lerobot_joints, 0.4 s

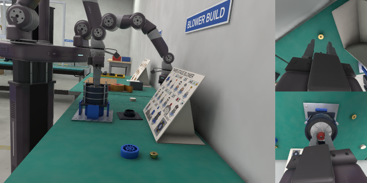R joints -35 22 33 106 0 19 166, 335 0 173, 0 0 -100, -74 67 0, 26. L joints 25 70 2 70 0 38 -29, 521 406 88, 0 0 -100, -7 -100 0, 43. Torso joints 805. Base. Camera 989 -755 326, -48 86 -18, 86 50 9
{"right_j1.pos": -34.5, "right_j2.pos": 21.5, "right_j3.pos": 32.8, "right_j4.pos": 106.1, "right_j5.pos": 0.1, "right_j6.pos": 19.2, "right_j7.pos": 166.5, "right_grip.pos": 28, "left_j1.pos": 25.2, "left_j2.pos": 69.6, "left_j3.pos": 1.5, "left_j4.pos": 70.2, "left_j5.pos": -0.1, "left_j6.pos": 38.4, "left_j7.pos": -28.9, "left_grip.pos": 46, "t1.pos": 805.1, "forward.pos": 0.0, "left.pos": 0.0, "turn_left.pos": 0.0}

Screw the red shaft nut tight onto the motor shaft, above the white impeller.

{"right_j1.pos": -34.5, "right_j2.pos": 21.5, "right_j3.pos": 32.8, "right_j4.pos": 106.0, "right_j5.pos": 0.2, "right_j6.pos": 19.4, "right_j7.pos": 154.2, "right_grip.pos": 43, "left_j1.pos": 25.2, "left_j2.pos": 69.6, "left_j3.pos": 1.5, "left_j4.pos": 70.2, "left_j5.pos": -0.2, "left_j6.pos": 38.4, "left_j7.pos": -28.8, "left_grip.pos": 46, "t1.pos": 805.2, "forward.pos": 0.0, "left.pos": 0.0, "turn_left.pos": 0.0}
